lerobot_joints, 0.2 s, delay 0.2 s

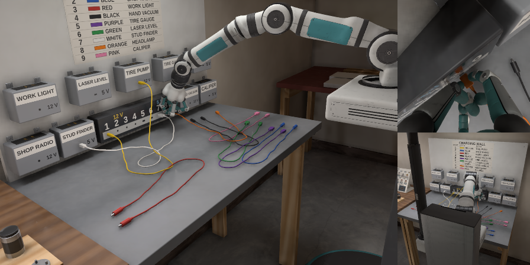R joints -15 67 53 -20 33 -146, 874 173 79, 51 -6 -86, -86 6 -51, 38, tips 0 28 100, 18 3 146, 16 22 108, -16 21 107, -11 5 143. Torso joints 752. Base. Camera -164 1193 526, 60 -71 -36, -77 -63 -5
{"j1.pos": -15.2, "j2.pos": 66.8, "j3.pos": 52.8, "j4.pos": -20.2, "j5.pos": 33.3, "j6.pos": -146.2, "grip.pos": 24, "thumb_x.pos": 0.0, "thumb_y.pos": 27.8, "thumb_z.pos": 99.6, "index_x.pos": 17.8, "index_y.pos": 3.2, "index_z.pos": 146.2, "middle_x.pos": 16.1, "middle_y.pos": 21.7, "middle_z.pos": 107.9, "ring_x.pos": -16.0, "ring_y.pos": 21.0, "ring_z.pos": 107.1, "little_x.pos": -10.7, "little_y.pos": 5.0, "little_z.pos": 143.0, "t1.pos": 751.8, "forward.pos": 0.0, "left.pos": 0.0, "turn_left.pos": 0.0}

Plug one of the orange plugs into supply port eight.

{"j1.pos": -14.6, "j2.pos": 65.4, "j3.pos": 55.7, "j4.pos": -18.7, "j5.pos": 30.2, "j6.pos": -149.9, "grip.pos": 24, "thumb_x.pos": 0.0, "thumb_y.pos": 27.9, "thumb_z.pos": 99.5, "index_x.pos": 4.0, "index_y.pos": 0.1, "index_z.pos": 140.3, "middle_x.pos": 16.0, "middle_y.pos": 21.6, "middle_z.pos": 107.7, "ring_x.pos": -15.9, "ring_y.pos": 20.7, "ring_z.pos": 107.5, "little_x.pos": -1.8, "little_y.pos": -3.0, "little_z.pos": 139.8, "t1.pos": 751.7, "forward.pos": 0.1, "left.pos": 0.1, "turn_left.pos": 0.0}
